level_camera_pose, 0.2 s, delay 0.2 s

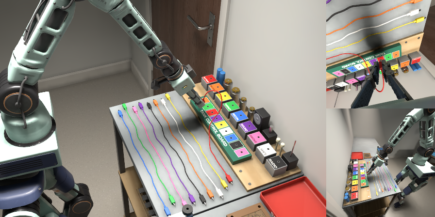R 123 901 1034, 48 85 22, -34 -6 94, 11. Base. Camera 1009, 0 67 74, 100 0 0
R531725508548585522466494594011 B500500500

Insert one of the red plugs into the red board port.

R539729512553582522462500592000
